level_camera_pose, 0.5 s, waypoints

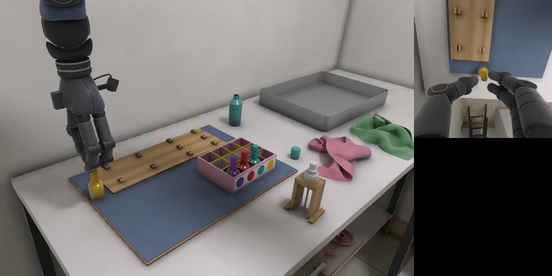R -232 377 598, 4 100 -4, 69 -5 -73, 19, tips 0 -21 177, 15 20 178, -15 20 178. Camera 486, 1 48 88, 100 -3 0
R442594400504600496569495427019t500500500i500500500m500500500

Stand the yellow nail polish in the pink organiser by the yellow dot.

R442599400503600496569495428019t500499500i500501500
